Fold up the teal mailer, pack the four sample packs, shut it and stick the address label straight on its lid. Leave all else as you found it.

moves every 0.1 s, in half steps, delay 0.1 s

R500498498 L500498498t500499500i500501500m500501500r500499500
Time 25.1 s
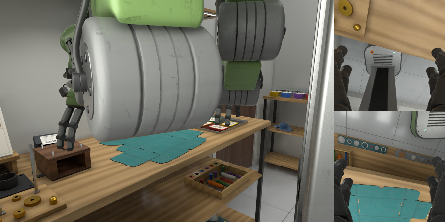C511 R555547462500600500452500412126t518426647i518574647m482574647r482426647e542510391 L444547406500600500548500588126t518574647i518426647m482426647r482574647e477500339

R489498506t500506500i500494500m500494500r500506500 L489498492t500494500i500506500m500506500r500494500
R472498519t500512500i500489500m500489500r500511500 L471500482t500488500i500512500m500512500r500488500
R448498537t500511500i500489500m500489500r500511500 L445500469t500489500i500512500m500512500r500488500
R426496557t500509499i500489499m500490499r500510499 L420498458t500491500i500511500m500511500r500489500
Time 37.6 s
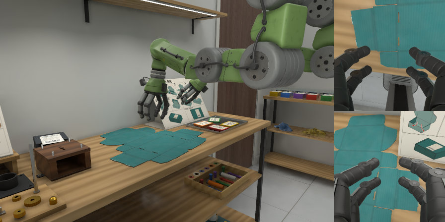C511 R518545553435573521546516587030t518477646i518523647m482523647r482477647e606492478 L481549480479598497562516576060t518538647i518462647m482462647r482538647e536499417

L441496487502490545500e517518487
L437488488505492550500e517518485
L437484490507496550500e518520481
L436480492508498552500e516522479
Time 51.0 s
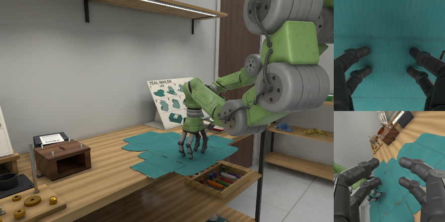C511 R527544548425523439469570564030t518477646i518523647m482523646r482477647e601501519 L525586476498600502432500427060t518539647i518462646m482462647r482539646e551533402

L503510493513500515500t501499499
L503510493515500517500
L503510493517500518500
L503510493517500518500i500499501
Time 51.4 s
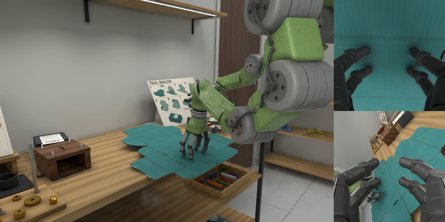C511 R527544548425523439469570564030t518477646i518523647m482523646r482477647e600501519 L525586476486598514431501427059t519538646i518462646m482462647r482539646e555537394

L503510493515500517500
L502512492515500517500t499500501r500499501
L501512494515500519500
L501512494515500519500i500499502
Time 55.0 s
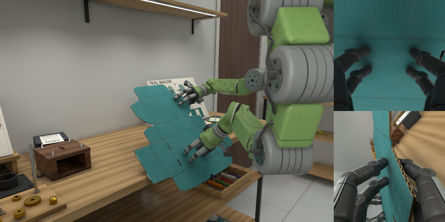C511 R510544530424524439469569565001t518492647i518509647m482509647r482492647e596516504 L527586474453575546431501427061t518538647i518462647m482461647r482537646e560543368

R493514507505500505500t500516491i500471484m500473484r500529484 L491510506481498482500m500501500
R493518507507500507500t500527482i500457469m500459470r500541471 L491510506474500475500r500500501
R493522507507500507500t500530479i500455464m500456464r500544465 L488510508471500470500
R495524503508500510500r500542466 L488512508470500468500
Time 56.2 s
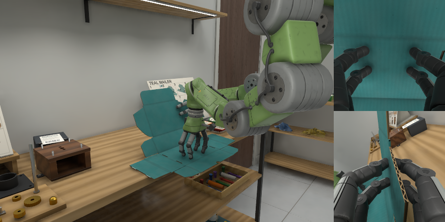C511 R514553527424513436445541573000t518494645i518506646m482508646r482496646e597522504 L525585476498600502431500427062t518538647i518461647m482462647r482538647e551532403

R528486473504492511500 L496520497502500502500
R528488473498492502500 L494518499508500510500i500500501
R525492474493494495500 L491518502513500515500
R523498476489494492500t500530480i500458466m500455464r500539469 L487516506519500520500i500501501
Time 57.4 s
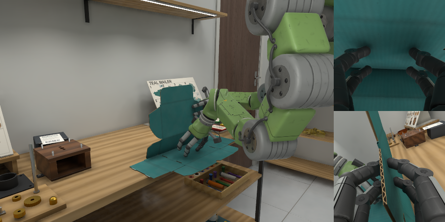C511 R529551513430508429435531569000t517490646i518502645m482512647r482499645e607530490 L521583480459582539431501427058t518537646i518463646m482462647r482538647e559542380

R521516477501496504500 L497522495508500512500
R521518477505494507500 Lt500501502
R523518476508490512500 Li500498502
R521516477510490512500t502533478i500463471 Lt501501501
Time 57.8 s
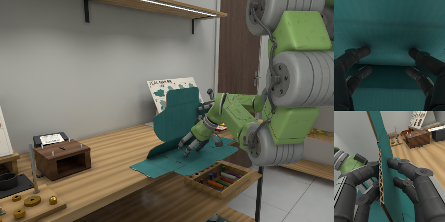C511 R534553508432507427430520568000t517490646i518502645m482511647r482499645e610532487 L521583480456579543431501427058t517537647i518463647m482462647r482538647e559542377

R516516483508492510500
R510512488503494507500
Lt501502500i500497501
R496504501493500495500
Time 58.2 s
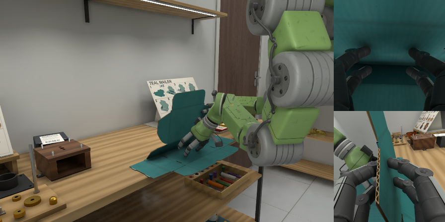C511 R537555505434507425426510567000t518490646i518502645m482511646r482499645e611533485 L521583480456579543431501427058t518537647i518463647m482462647r482538647e559542377

R488498508492502490500 Lt501502500
R483494513492502490500 Lt502502500
R478490518493504493500
R471488523495506495500t501533477i499463472m499452462r499535473
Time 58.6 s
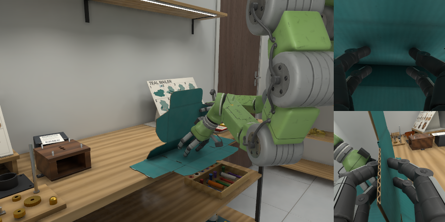C511 R533552509432507427428514568000t518491646i518503645m482510646r482498646e609532487 L521583480456579543431501428059t518537646i518463646m482462647r482538647e559542378

R468490529495508495500 L494520497t501498501i500502501m500503500r500497500
R463492534497508495500 L492514500493498495500t500496501i500505501m500505500r500495500
R458494537497508493500 L485508503486498487500t500495500i500505500
R456498538492510488500t501533477i499462470m499454462r499538471 L470502508478500477500t500495500m500506500r500495500e484494560
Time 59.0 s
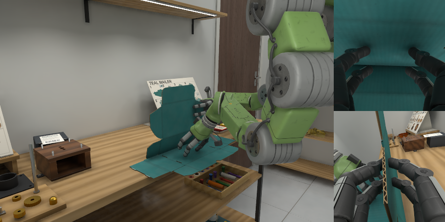C511 R526550515429508430432516571000t518492645i518504646m482507646r482496646e605529493 L520583480459583539431501427056t518535647i518463647m482466647r482534647e559542381

R456502538485510481500i499461470m499455462r499540470 L457498510471500470500t500495500i500505500m500506500r500494500e472484584
R456506538480512476500 L450496507468500465500t500495500i500505500e459472596
R456510538479514472500 L449496502468500465500i500505500e449464594
R461514533479514470500t500531478i499460469m499456463r499541469 L459496500475500473500t500494499i500509499m500510498r500490498
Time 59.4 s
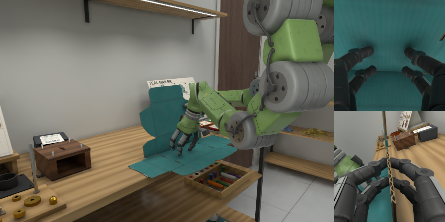C511 R516553525425511434443540572000t519493645i518505646m482507645r482495647e600524500 L510583482483597516432500427042t518528647i518470647m482471647r482529647e551537399

R466516528481512472500t500524485i499467478m499464474r499533478 L472496499483500482500t500483495i500524493m500526492r500475492
R478512518488508479500t500509496i500487494m500486493r500513494 L488496498491500492500t500501500i500501500m500499500r500501500
R486508510493506484500t500499500i500499500m500500499r500500501
R493504503t500498500i500501500m500501500r500499500 Lt500509502
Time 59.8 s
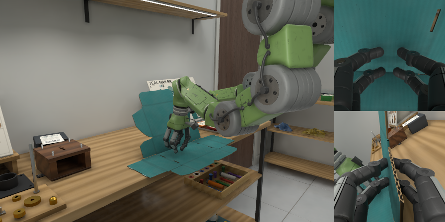C511 R511555529424516436453554570000t519491645i518507647m482509646r482493647e596519506 L507583482489599511431500427035t518527646i518475646m482476646r482525646e547534406

Rt500498500m500501500r500499500 Lt500503501r500506501
Rt500498499i500501499m500501499r500499499
Rt500494500i500506499m500505499r500494499 L498500498
Rt500488501i500515499m500512500r500484499
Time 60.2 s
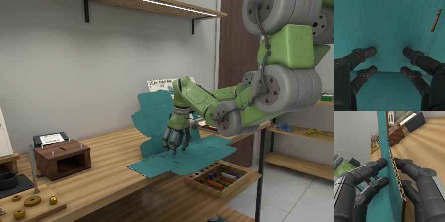C511 R511555529424516437453554570005t519488645i518509647m482510646r482491647e595519506 L507583482488599511431500427039t518528647i518473646m482472647r482528647e547534406

Rt500488502i500517500m500512501r500484500
Rt500493501i500511500m500509501r500490500
Ri500504500
hold
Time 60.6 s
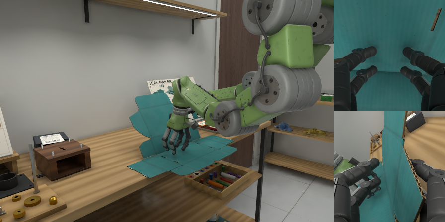C511 R511555529424516437453554570031t519477646i518524646m482522647r482477647e595519506 L507583482488599511432500427039t518528647i518473646m482472647r482528647e547534406

Ri500499500
R507498503502504498500t500495500i500504500m500506500r500495500 L500502498
R521498516505512495500 L498506498
R541498532508524491500 L496510497500502500500
R560496550512538488500t500498500 L494514497
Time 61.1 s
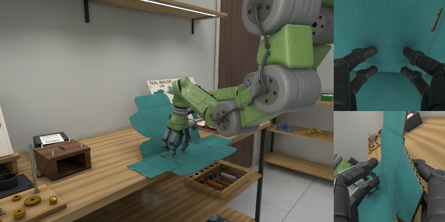C511 R514556532421520442459553574038t519473646i518527646m482527647r482473647e601522502 L507584482489599511431500427039t518528647i518473646m482472647r482528647e547534406

R572496548521542486500 L495516495500504500500
R578498529534536482500 L495518495
R570504497545522476500e549536416 L495522495
R556508462552504471500e535530413 Li500500501
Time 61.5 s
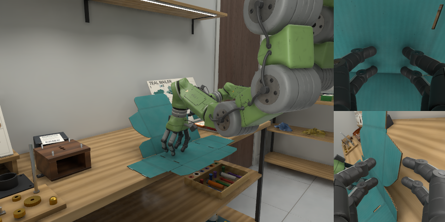C511 R530556541412538471488540591040t519472646i518528646m482528647r482472647e614530485 L506585482489599511430500429039t519527646i518472646m482472647r482528647e546534407

R545510437555490468500e527522413 Lt499502501
R541510426555482468500e524514417
R537514422551476465500e523512423
R532516421550474461500 Li500501502
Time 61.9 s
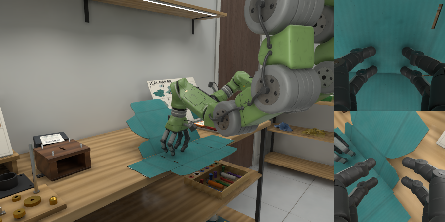C511 R541558529425565488487503599040t519472646i518528646m482528647r482472647e620534467 L506585482489599511430500429039t519526646i518471646m482472647r482528647e546534407

R522518417549472458500 Lt499503502
R513522411545468458500
R506526405539466457500 Lt499504502
R502528403537466454500 Lt499504501
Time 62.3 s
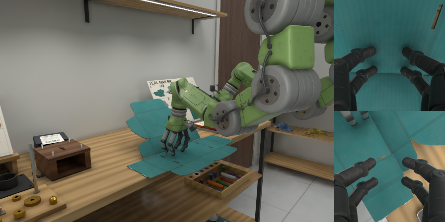C511 R546562511449586502464477591040t519472646i518528646m482528647r482472647e625535454 L506585482489599511430500428039t519526646i518472646m482472647r482528647e546534407

R500530402535466456500
R504532403530468461500 Lt499505501
R514540403526476470500 Li500501502
R528548408521486488500
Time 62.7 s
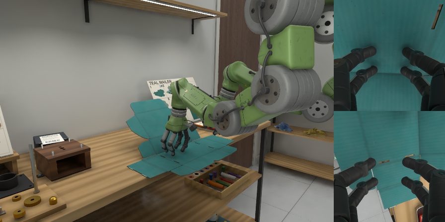C511 R549570488476595519436470571040t519472646i518528646m482528647r482472647e631536450 L506585482490599511430501429039t518527646i518472646m482472647r482528647e546534407

R536556417518492503500
R538564428518498514500
R531566447515498515500 Lt499505502
R513558474513498515500
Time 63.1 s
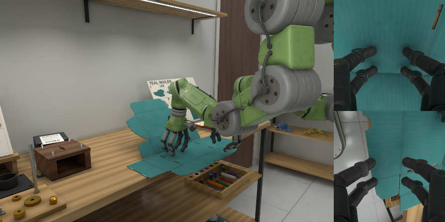C511 R556581474471591530436459564040t519472646i518528646m482528647r482472647e651537450 L506585482490599512430501429039t518528646i518472647m482472647r482528647e546534407

R499542494508498512500
R496522501503500505500 Li500499501
hold
hold
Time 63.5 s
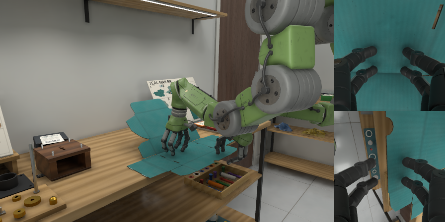C511 R557588473465587535438451561040t519472646i518528646m482528647r482472647e655538451 L506585482490599511430501428039t518528647i518472647m482472647r482528647e546534407

hold
hold
Lt500506501
R495502503
R493504505
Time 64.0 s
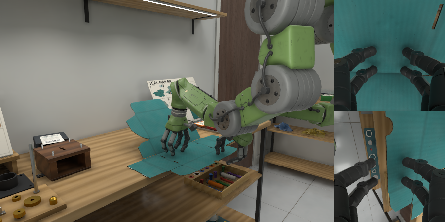C511 R557588473465587534438451562040t519472646i518528646m482528647r482472647e655538451 L506585482489599511430501429039t518528647i518472647m482472647r482528647e546534407

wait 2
Li500499501
hold
R495500503
R490500508504500503500
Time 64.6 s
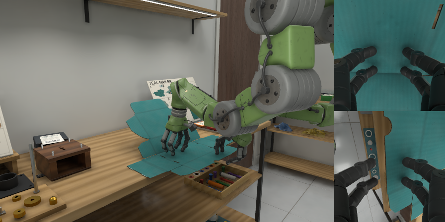C511 R556588473466587534438451562040t519472646i518528646m482528647r482472647e654538451 L506585482489599511430501429039t518528646i518472646m482472647r482528647e546534407

R483500515507500507500 Li500499502
R473496523510500510500 Lt500506502
R473484525510500510500
R481460517507500507500 Li500498502
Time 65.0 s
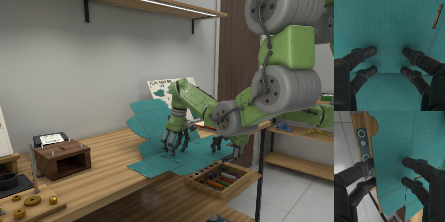C511 R552587478460583540441444558042t519471647i518528646m482528647r482472647e653539450 L506585482489599511430501429039t518528647i518472647m482472647r482528647e546534407

R483442513 Lt500507501
R478438518t500504500
R471442525t500504499i500497499m500496499r500505499e458506494
R461450533t500508498i500490498m500489498r500514497e446510494
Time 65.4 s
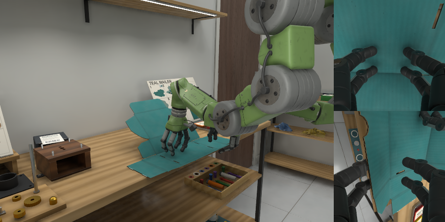C511 R549576482459582540442442558043t519469647i518528646m482528646r482469647e649539449 L506585482489599512430501429040t519529646i518473647m482472647r482528647e546534407

R454464540t500512497i500483496m500483496r500522494e440508497
R451480544i500486496e437506500 L498522491i500497501
R453490542i500493498m500494498r500514496e442508503 Lt500505502
R461502535t500503500i500501501m500501501r500507499
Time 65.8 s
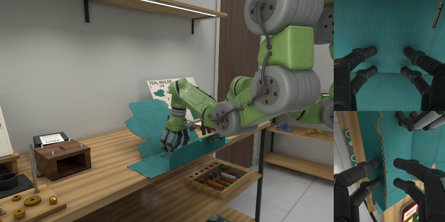C511 R540571490459582540442443558017t519480645i518512642m482512643r482481644e637541449 L505585482489599512430501428040t519529646i518472646m482472647r482528647e546534407

R468508527t500499501i500505503m500504502r500503500 Lt499505502
R478510518t500493502i500514504m500514503r500491502
Rt500492502i500513503m500514503r500489502 Li500497501
R503500496t500494501r500488502
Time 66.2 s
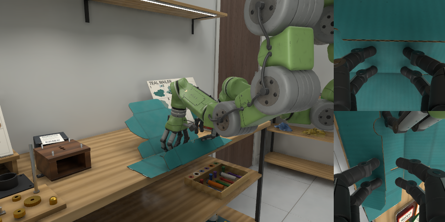C511 R536572494459582541442442558036t519473647i518525647m482525646r482476646e632542450 L505585482489599511430500428040t518528647i518472646m482472647r482528647e546534407

R515496485r500488502
R528490473i500502500r500492502 Li500498502
R533494466
R531502465r500503500
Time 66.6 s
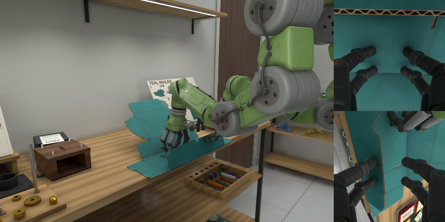C511 R541570489459582541442442558040t519472646i518528647m482528647r482466648e638541449 L505585482489599511430500428040t518528647i518472647m482472647r482528647e546534407

R528500471i500495500m500495500r500506499 Lt500505501
R525484474m500494500r500507499
R518470491499492496500i500495500r500506499
R508468530496472491500i500495500m500494500r500506500 Lt500504501
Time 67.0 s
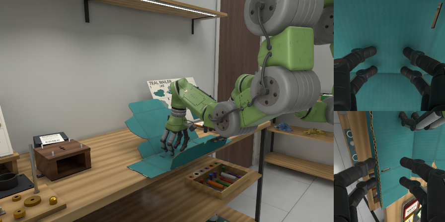C511 R547566485458583538438444555035t519472647i518523647m482522647r482473647e644539448 L506585482489599511430501428040t518528647i518472647m482472647r482528647e546534407

R499478569492452488500i500495500m500494500r500506500
R493488588492440490500i500495500m500494500r500501500
R492500594492434490500i500495500m500494500
R492504596493432495500i500495500m500494500
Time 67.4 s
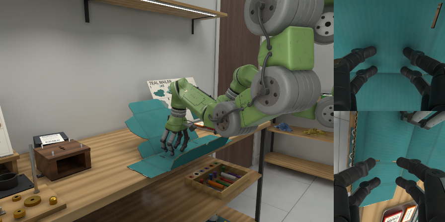C511 R546565500454587516418451530030t519472647i518518647m482516647r482475647e632538448 L505585482489599512430501428040t518528647i518472647m482472647r482528647e546534407

R496504595494432499500i500495500m500494500 Lt500504501
R503506588495434503500i500495500m500494500
R509510579497434507500i500495500m500494500
R515512572496434511500i500494500m500494500 Lt500503501
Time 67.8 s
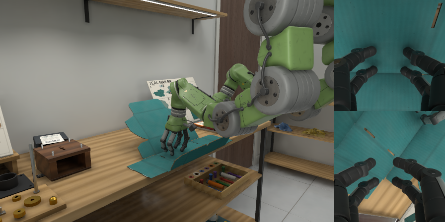C511 R546566519451586488414449490024t519472647i518512647m482510647r482474647e618536465 L505585482489599512430501429040t518528646i518472647m482472647r482528647e546534407

R519516569495436515500i500494500m500494500
R522520567494438519500i500494500 Li500497501
R511528569496450522500t500504499i500494497m500494497r500507498
R485538570498474520500t500519494i500477486m500477485r500527490
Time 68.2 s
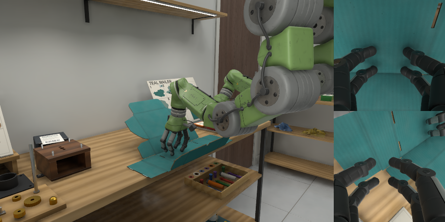C511 R550571533450578462434437458017t519473646i518505646m482504647r482475647e612531486 L505585482489599511430501429040t518528646i518472646m482472647r482528647e546534407

R457546567499502516500t500503500i500499500m500501500r500504500 Li500498501
R435550555500528508500t500502501m500506503r500501502
R431546542501540504500t500499503r500500503
R443536530502536502500r500503501
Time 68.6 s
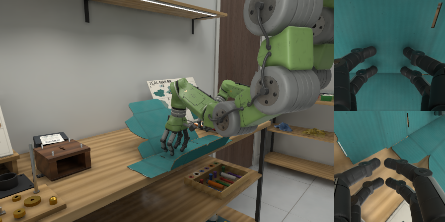C511 R539580546440572467436431467007t519480646i518503646m482503646r482483647e608531496 L505585482489599511430500429040t519528646i518472646m482472647r482528647e546534407

R462524519502526502500t500504500r500505500 Li500498502
R482512509504516501500t500506500r500506500 Lt500503501
Rt500506500r500505500
R496500497t500505500r500505500
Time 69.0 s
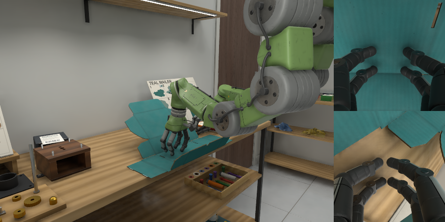C511 R534583549435572475433431474001t519487647i518504646m482504646r482489647e607532495 L505585482489599511430500429040t518528646i518472646m482472647r482528647e546534407

Rt500505500r500506500 Lt500502501
R491502492500500500500t500505500r500506500
R479500484500498500500t500505500r500506499
R464500475t500506500m500499500 Li500498502
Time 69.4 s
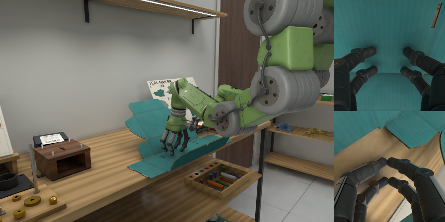C511 R532584548435572475433431473000t519491647i518505647m482506647r482492648e606533494 L505585482489599511430500429040t519528646i518472646m482472647r482528647e546534407

R455500469500496500500t500509496i500488494m500487494r500514493
R464496465500492500500t500517491i500475486m500475486r500527485
R499486463497484504500t500510495i500484492m500484492r500517492
R528478461497478504500t500502499i500495498m500495498r500507498
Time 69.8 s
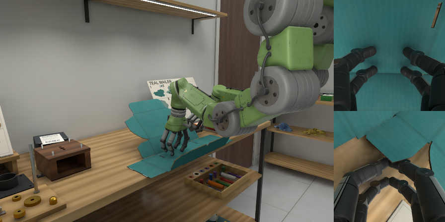C511 R527582541437571470435430470000t519494646i518504646m482505647r482494647e604533492 L505585482489599511430501429040t519528646i518472646m482472647r482528647e546534407

R535472454500472500500
R529474444503470494500t500502498i500496498r500506497e506506481 Le503506493
R521484435506472491500m500495497
R512498425509474487500
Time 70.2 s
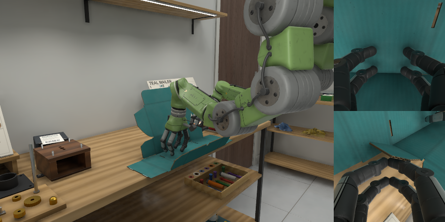C511 R534578529445574461441433456000t519492646i518504646m482506647r482493647e606535487 L505585482489599511430501429040t519528646i518472646m482472647r482528647e546534407

R502502417511474486500
R491504419514478482500 Li500498502
R477506430518484479500r500505497
R464512444521490476500t500503499m500496498 Lt500501502
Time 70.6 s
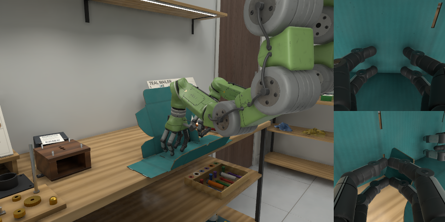C511 R533579513461584463441446440000t519492646i518504646m482506646r482493647e605536478 L505585482489599511430501429040t519528646i518472647m482472647r482528647e546534407

R457518461523494474500
R455522479525496474500
R460524498525498476500
R470520507522500482500i500497498r500505498 Lt499502501
